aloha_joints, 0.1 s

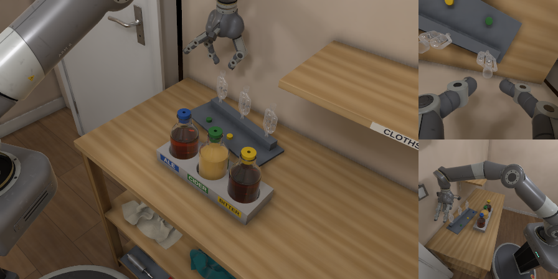R joints 33 53 14 55 -31 80 -122, 732 -320 210, 11 1 -99, 23 97 3, 33, tips 0 -29 176, 30 125 157, 0 27 178, -30 124 158. Torso joints 769. Base. Camera -238 -528 754, 72 18 -67, 27 -96 3
[0.575, 0.921, 0.238, 0.954, -0.546, 1.402, -2.123, 0.22, 0.000, -0.029, 0.176, 0.030, 0.125, 0.157, 0.000, 0.027, 0.178, -0.030, 0.124, 0.158, 0.769, 0.000, 0.000, 0.000]

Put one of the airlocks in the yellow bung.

[0.582, 0.926, 0.242, 0.983, -0.537, 1.362, -2.116, 0.22, 0.000, -0.030, 0.176, 0.030, 0.125, 0.157, 0.000, 0.027, 0.178, -0.030, 0.125, 0.157, 0.769, 0.000, 0.000, 0.000]
